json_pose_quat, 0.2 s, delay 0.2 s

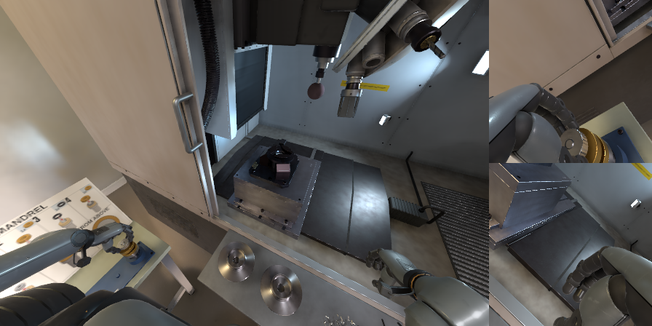R 410 -276 238, 1 0 -100, 100 0 1, 30, tips 17 23 124, 26 70 125, 6 70 124, -15 71 121. L 237 578 136, -1 0 -100, -100 2 1, 31, tips 17 -22 124, 25 -68 125, 6 -70 125, -13 -42 57. Base. Head 20 40. Camera 131 29 794, 72 26 -64, 34 -94 0
{"right": {"position": [0.410, -0.276, 0.238], "rotation": [0.004, 0.707, 0.707, 0.001], "gripper": 0.030, "thumb": [0.017, 0.023, 0.124], "index": [0.026, 0.070, 0.125], "middle": [0.006, 0.070, 0.124], "ring": [-0.015, 0.071, 0.121]}, "left": {"position": [0.237, 0.578, 0.136], "rotation": [0.003, 0.700, -0.714, -0.002], "gripper": 0.031, "thumb": [0.017, -0.022, 0.124], "index": [0.025, -0.068, 0.125], "middle": [0.006, -0.070, 0.125], "ring": [-0.013, -0.042, 0.057]}, "base": [0.000, 0.000, 0.000], "head": [0.351, 0.699]}

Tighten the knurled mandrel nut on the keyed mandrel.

{"right": {"position": [0.410, -0.276, 0.239], "thumb": [0.017, 0.024, 0.124], "index": [0.026, 0.071, 0.125], "middle": [0.006, 0.070, 0.125]}, "left": {"position": [0.239, 0.578, 0.137], "rotation": [0.001, 0.466, -0.885, 0.000], "gripper": 0.016, "thumb": [0.016, -0.037, 0.121], "index": [0.025, -0.060, 0.123], "middle": [0.006, -0.063, 0.122], "ring": [-0.013, -0.043, 0.057]}, "head": [0.349, 0.698]}
